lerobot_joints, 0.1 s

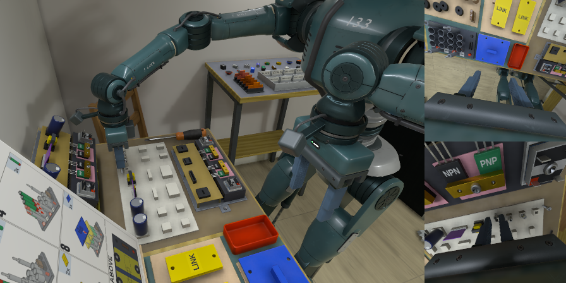R joints 84 11 -107 45 -82 73 -146, 604 -121 49, 0 0 -100, 0 -100 0, 17. L joints 95 73 -87 132 -83 95 -121, 329 274 216, 0 0 -100, 0 -100 0, 62. Torso joints 428. Base. Camera 609 520 534, -32 -76 -56, -94 35 6
{"right_j1.pos": 83.6, "right_j2.pos": 10.6, "right_j3.pos": -106.8, "right_j4.pos": 45.5, "right_j5.pos": -81.7, "right_j6.pos": 72.8, "right_j7.pos": -145.7, "right_grip.pos": 16, "left_j1.pos": 95.4, "left_j2.pos": 73.1, "left_j3.pos": -86.7, "left_j4.pos": 131.7, "left_j5.pos": -83.1, "left_j6.pos": 95.3, "left_j7.pos": -120.8, "left_grip.pos": 57, "t1.pos": 427.7, "forward.pos": 0.0, "left.pos": 0.0, "turn_left.pos": 0.0}

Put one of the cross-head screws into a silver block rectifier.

{"right_j1.pos": 82.9, "right_j2.pos": 10.2, "right_j3.pos": -106.9, "right_j4.pos": 44.4, "right_j5.pos": -81.8, "right_j6.pos": 72.3, "right_j7.pos": -146.2, "right_grip.pos": 16, "left_j1.pos": 95.4, "left_j2.pos": 73.1, "left_j3.pos": -86.7, "left_j4.pos": 131.7, "left_j5.pos": -83.1, "left_j6.pos": 95.3, "left_j7.pos": -120.7, "left_grip.pos": 57, "t1.pos": 427.7, "forward.pos": -0.2, "left.pos": -0.1, "turn_left.pos": 0.0}
